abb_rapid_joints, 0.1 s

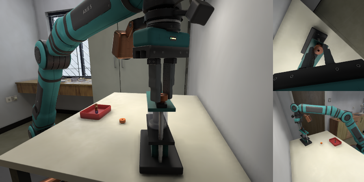R joints 19 32 50 0 99 -168, 905 -283 1020, 0 0 -100, -51 -86 0, 25. Camera 961 -565 1090, -36 91 -22, 93 36 -2
MoveAbsJ [18.6,31.7,49.6,0.2,98.6,-167.6], vmax, fine, tool0;
g_MoveTo 25.1;

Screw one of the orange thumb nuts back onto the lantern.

MoveAbsJ [18.6,31.7,49.6,0.2,98.7,-166.5], vmax, fine, tool0;
g_MoveTo 16.1;
